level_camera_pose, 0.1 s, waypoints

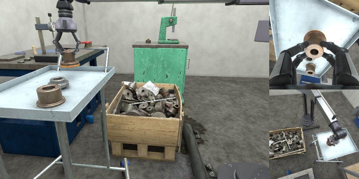R -310 126 812, -2 99 -13, 97 5 23, 30, tips 19 -22 146, 18 24 146, -18 27 146, -18 -26 146. Camera 868, 0 36 93, 100 1 0
R423532453498599487597505523030t500500500i500500500m500500500r500500500

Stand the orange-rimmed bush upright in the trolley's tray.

R422542453497599488597506523015t498520492i505465483m505463484r505537482
